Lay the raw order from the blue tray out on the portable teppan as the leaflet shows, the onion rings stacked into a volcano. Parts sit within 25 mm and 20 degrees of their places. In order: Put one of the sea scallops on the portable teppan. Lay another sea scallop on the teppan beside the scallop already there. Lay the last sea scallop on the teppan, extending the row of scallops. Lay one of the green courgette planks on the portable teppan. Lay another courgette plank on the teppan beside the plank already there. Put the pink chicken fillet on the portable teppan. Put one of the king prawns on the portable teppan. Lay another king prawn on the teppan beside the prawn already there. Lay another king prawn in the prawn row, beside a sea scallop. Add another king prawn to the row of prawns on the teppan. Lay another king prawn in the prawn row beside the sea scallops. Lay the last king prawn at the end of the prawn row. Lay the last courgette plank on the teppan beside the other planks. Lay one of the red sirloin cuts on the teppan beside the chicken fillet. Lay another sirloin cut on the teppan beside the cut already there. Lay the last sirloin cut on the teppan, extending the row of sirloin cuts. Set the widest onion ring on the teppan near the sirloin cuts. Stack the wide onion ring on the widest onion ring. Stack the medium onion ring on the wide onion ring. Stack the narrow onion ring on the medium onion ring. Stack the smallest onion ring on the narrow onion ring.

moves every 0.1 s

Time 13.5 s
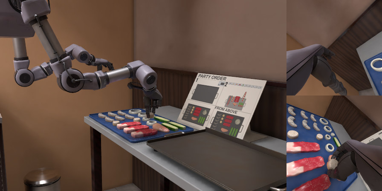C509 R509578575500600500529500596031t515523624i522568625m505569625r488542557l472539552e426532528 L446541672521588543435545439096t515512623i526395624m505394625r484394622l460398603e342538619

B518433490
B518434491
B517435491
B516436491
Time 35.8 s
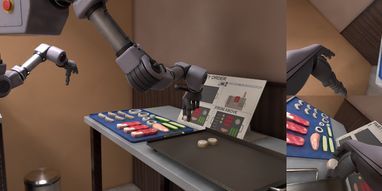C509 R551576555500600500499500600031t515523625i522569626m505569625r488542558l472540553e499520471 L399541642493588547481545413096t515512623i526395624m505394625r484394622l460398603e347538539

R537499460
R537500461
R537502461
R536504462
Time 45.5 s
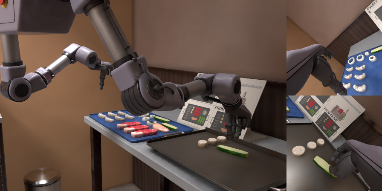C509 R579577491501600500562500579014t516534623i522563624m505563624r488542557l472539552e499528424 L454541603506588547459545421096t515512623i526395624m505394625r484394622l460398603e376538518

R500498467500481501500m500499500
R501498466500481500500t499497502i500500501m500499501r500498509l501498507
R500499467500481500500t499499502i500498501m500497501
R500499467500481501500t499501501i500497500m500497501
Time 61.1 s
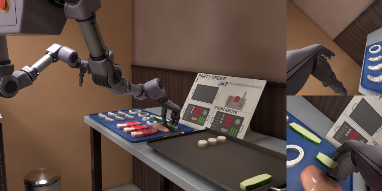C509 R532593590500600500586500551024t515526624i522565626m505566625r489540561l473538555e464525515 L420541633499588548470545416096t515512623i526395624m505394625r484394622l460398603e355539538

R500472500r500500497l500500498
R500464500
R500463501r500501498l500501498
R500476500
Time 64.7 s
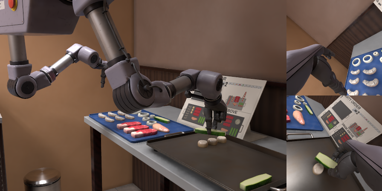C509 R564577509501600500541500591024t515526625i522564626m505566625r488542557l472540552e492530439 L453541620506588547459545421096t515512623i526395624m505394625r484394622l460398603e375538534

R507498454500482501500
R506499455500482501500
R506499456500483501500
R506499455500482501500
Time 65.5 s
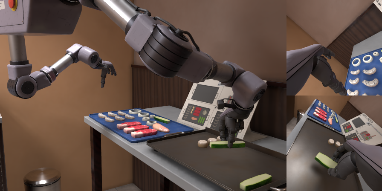C509 R569576471501600500489500599024t515526625i522564626m505566625r488542557l472540552e510501406 L453541620506588547459545421096t515512623i526395624m505394625r484394622l460398603e375538534

R506501456500482501500t500507498
R506504457500482500500
R505506460500482500500
R504509464500483500500
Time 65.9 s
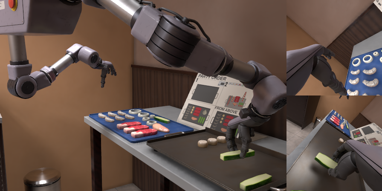C509 R571578453501600501464500593024t514526624i522564626m505566625r488542557l472540552e514496406 L453541620506588547459545421096t515512623i526395624m505394625r484394622l460398603e375538534

R504511471499485500500
R503516479499488500500
R502520487499491501500
R500520494
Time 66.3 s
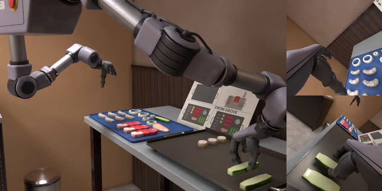C509 R572585445500600500449499586024t514526624i522564626m505566625r488542557l472540552e516501414 L453541620506588548459545421096t515512623i526395624m505394625r484394622l460398603e376539534

R500517499
R500513500
R500508500t500505499i500497499m500498499
R500505500t500502500i500499500m500499500
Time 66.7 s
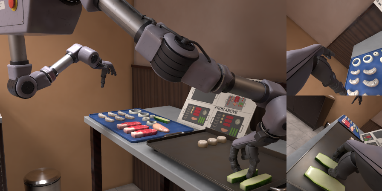C509 R572590445500600500449500586024t514526624i522564626m505566625r488542557l472540552e516505420 L453541620506588548459545421096t515512623i526395624m505394625r484394622l460398603e376538534

Rt500499500i500501500m500501500
hold
R500499500t500499500i500501500m500501500
R501489500t500499500i500501500m500501500
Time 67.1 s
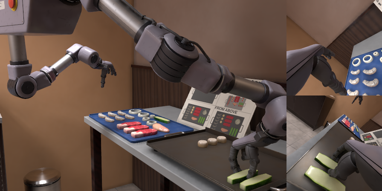C509 R572589445500600500449500586027t514524624i522566626m505567625r488542557l472540552e516505420 L453541620506588548459545421096t515512623i526395624m505394625r484394622l460398603e376538534

R501477500t500498500i500503500m500503500
R501471499i500504500r500499502l500499502
R500474500t501500500i500504500r500499505l500499504
R499484501501500500500r500499506l500499505
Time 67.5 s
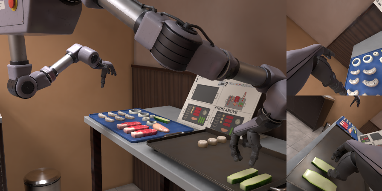C509 R572578445500600499449501586032t515523624i523570626m505570625r489541561l473539555e516498410 L453541620506588547459545421096t515512623i526395624m505394625r484394622l460398603e376538534

Ri500501500r500499505l500499505
Rr500499504
hold
Rl500500501
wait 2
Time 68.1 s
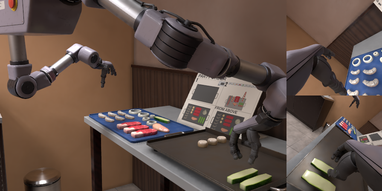C509 R572578445500600500449500586032t515524624i523570626m505570625r489540566l473538559e516497409 L453541620506588548459545421096t515512623i526395624m505394625r484394622l460398603e376538534

R499500500
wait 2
R500500501
hold
B500503499
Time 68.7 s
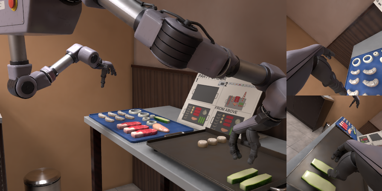C509 R572578445500600500449500586032t515524624i523570626m505570625r489540566l473538559e516497409 L453541620506588548459545421096t515512623i526395624m505394625r484394622l460398603e376538534

B500512497
B500525493
B500538489
B500549485
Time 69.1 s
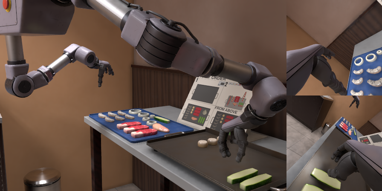C509 R562578449500600500451500587032t515524624i523570626m505570625r489540566l473538559e508497413 L447541627507588547457545422096t515512623i526395624m505394625r484394622l460398603e370539541

B501558483
B501562482
B501565481
B500564482
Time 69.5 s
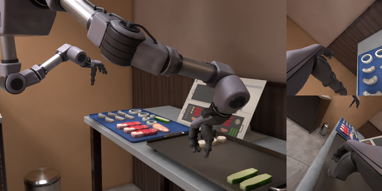C509 R540578459500600500456500590032t515524624i523570626m505570625r489540566l473538559e485497426 L435541644509588547453545424096t515512623i526395624m505394625r484394622l460398603e354538561

B500558483
B501550485
B501541488
B500530491
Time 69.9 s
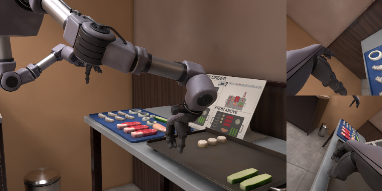C509 R524578469500600500460500592032t515524624i523570626m505570625r489540566l473538559e466497438 L427541657511588547450545426096t515512623i526395624m505394625r484394622l460398603e341538579

B500517495
hold
hold
hold
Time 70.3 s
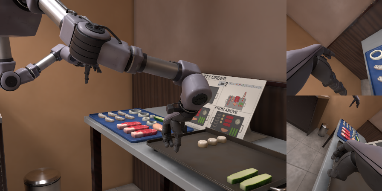C509 R522578469500600500460500592032t515524624i523570626m505570625r489540566l473538559e462497441 L426541658512588546449545427096t515512623i526395624m505394625r484394622l460398603e339538583

hold
hold
hold
hold
R500499512500504500500t500497500i500502500m500503500
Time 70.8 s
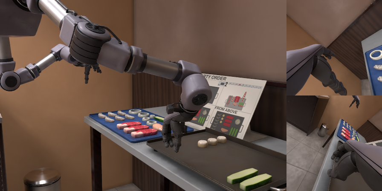C509 R522578469500600500460500592032t515524624i523570626m505570625r489540566l473538559e462497441 L426541658511588546449545427096t515512623i526395624m505394625r484394622l460398603e339538582

R500499525500509500500t500494500i501506500m500506500
R499499536500513500500t500491500i501509500m500509500
R498499544500516500500t500489500i501510500m500511500
R499499549500517500500t500491500i501509500m500509500
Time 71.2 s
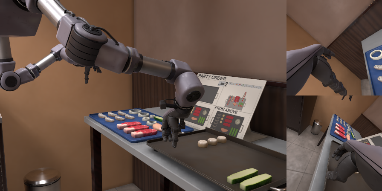C509 R522578483500600499477501597050t515515624i523579626m505579625r489540566l473538559e460498439 L426541658511588546449545427096t515512623i526395624m505394625r484394622l460398603e339538582

R499500552501518500500t500494500
R499500554501519499500
R499499552500519499500m500501500
R499498552500519500500
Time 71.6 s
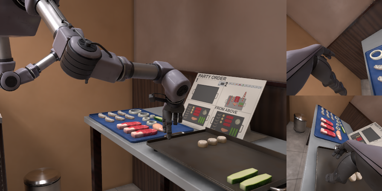C509 R522577506500600499504501600061t515509624i524585626m505584625r489540566l473538559e455508445 L426541658511588547449545427096t515512623i526395624m505394625r484394622l460398603e339539582

R499498552501518500500
R499499553501519500500
R499499551500519499500
R499499551500519499500
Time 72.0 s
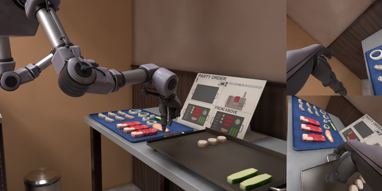C509 R522577528500600500531500595061t515509624i524585626m505585625r489540566l473538559e448523461 L426541658511588547449545427096t515512623i526395624m505394625r484394622l460398603e339539582

R499499551500518500500
R499499551499518500500
R499499551499519499500
R499500552500519499500
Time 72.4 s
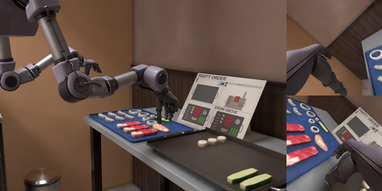C509 R521576550500600500556500583061t515509624i524585626m505585625r489540566l473538559e440533488 L426541658511588547449545427096t515512623i526395624m505394625r484394622l460398603e339539582

R499503550500518500500
R500505549499519500500
R499509544499518499500
R499514538499517499500
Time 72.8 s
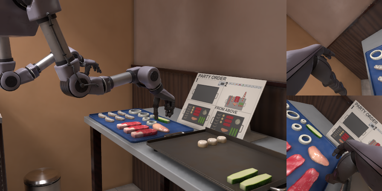C509 R521578571499600500577500564061t515509624i524585626m505585625r489540566l473538559e435533513 L426541658511588547449546427096t515512623i526395624m505394625r484394622l460398603e339539582

R499519530500515499500
R500522520500511499500
R499523511500507500500
R500515504
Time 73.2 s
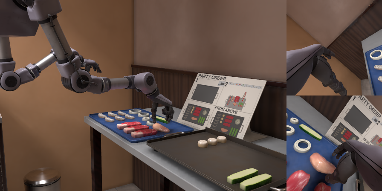C509 R521586581500600500587500550061t515509624i524585626m505585625r489540566l473538559e434530523 L426541658511588547449545427096t515512623i526395624m505394625r484394622l460398603e339539582

hold
hold
hold
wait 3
R501500499
